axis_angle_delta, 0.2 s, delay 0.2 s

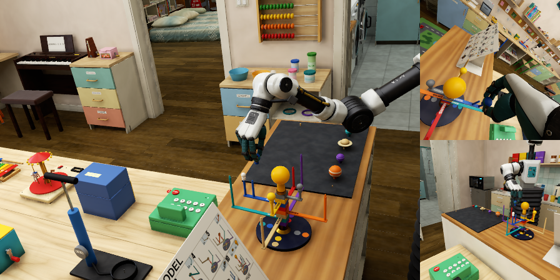R 627 -335 268, 0 0 -100, 92 40 0, 16, tips 14 30 124, 25 59 125, 7 62 125, -10 43 56, -22 42 51. Base. Camera 1127 593 894, -32 -83 -46, -90 42 -13

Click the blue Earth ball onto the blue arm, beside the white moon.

position: 2.6 0.2 -3.4; rotation: -0.01 -0.08 1.00 5.7; gripper: 0.2; thumb: 0.5 2.7 -1.0; index: -0.3 -1.3 -0.5; middle: -0.1 -1.2 -0.5; ring: -0.1 -0.1 0.0; little: 0.0 0.0 0.0
base: 0.0 0.0 0.0
